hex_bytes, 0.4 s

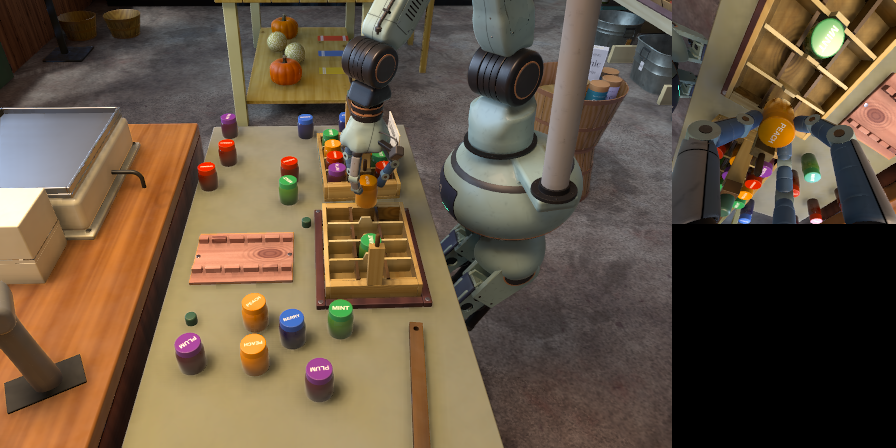R 61 589 872, -1 100 2, -99 0 -11, 34, tips 0 -36 146, 17 10 148, -16 10 147. Base. Camera 715, 1 63 78, 100 -1 0

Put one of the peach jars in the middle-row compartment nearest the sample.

7F680782C7F5823824DD6800800800800800800800800800800800800
